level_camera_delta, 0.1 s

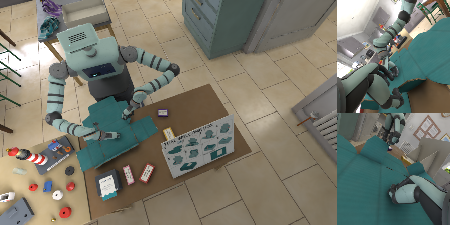R -391 1108 386, 11 98 15, 99 -10 -3, 0, tips 28 56 84, 17 36 53, 4 34 54. L -311 1035 493, -13 97 -21, 70 24 67, 13, tips 14 -22 87, 14 -59 91, 5 -36 63. Base. Camera 1878, -3 89 45, 100 4 0

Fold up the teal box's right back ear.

R501512499500500501500t497498503i500500500m500500500 L480500486500500500498t502498502i500500500m500500500 B500500500
